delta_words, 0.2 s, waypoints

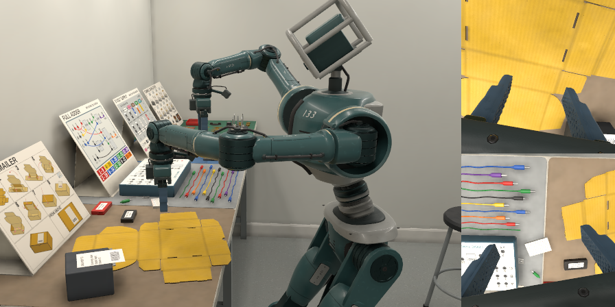R -98 381 1754, 0 100 0, 16 0 -99, 100. L -192 508 1378, 0 100 0, 15 0 -99, 62. Base. Camera 656, 0 25 97, 100 0 0

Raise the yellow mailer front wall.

R right 0 tipaway 0 L left 32 down 53 away 10 tipleft 1 close 1
